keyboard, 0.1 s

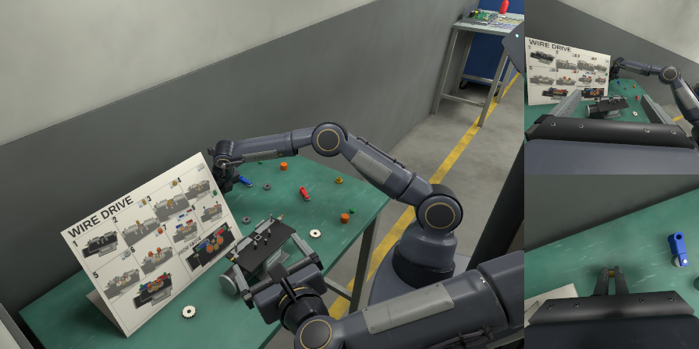R -167 815 1007, -20 94 28, 81 0 58, 10. L -1 520 463, -33 21 92, 89 -26 38, 110. Base. Camera 1664, -1 59 81, 100 2 0

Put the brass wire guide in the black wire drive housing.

R> x10
